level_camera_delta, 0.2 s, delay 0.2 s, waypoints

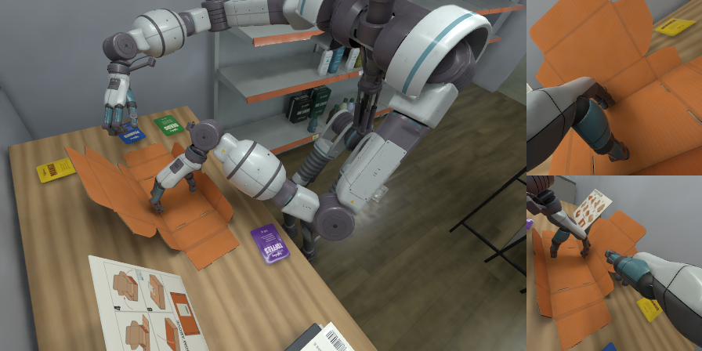R -371 644 762, 12 98 -13, -14 -11 -98, 0, tips 84 118 98, 33 100 130, 7 105 138. L -181 743 562, 2 100 1, 75 -2 66, 99, tips 21 2 153, 30 -118 154, 6 -118 154. Base. Camera 1562, 10 73 68, 99 -14 0

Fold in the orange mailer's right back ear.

R499501501500500500500t500500499i500500500m500500500 L499501500500500500501t500500500i500500500m500500500 B500500500
